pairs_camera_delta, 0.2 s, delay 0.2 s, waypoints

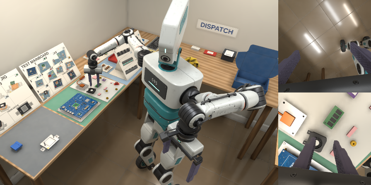R -343 -61 1727, -5 77 64, 100 4 4, 44. L 142 265 835, -5 77 64, -54 -56 63, 128. Base. Camera 1146, 5 -77 -64

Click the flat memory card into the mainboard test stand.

R: position x=+15 y=-26 z=+57 rotation rx=-1.2 ry=+20.1 rz=+16.8 | L: position x=+0 y=+1 z=+1 | base forward=+0 left=+0 turn_left=+0.0
